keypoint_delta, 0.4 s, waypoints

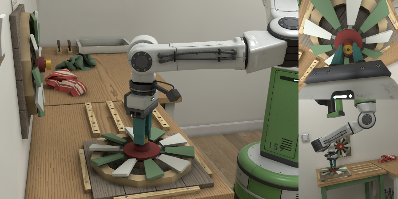R -8 400 838, 0 100 0, -38 0 -93, 29. Base. Camera 483, 1 33 94, 100 -2 0

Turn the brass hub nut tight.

R500500500501501460497501540 B500500500
